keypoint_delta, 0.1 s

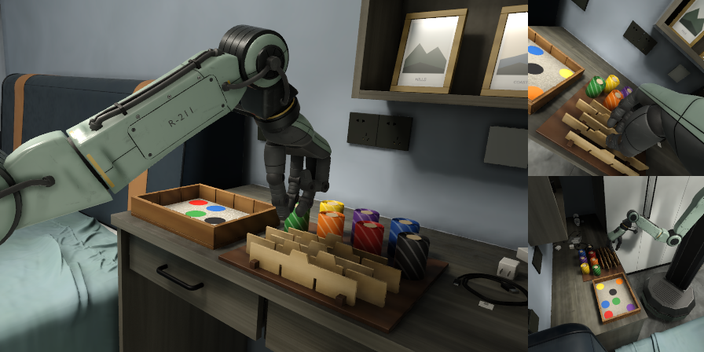R 54 182 618, 3 100 3, 64 -4 77, 12, tips 19 40 149, 31 71 150, 8 72 150, -13 48 80. Camera 311, 1 21 98, 100 -6 0

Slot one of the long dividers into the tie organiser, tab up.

R504516507500500500500500500t500499500i500500500m500500500r500499500
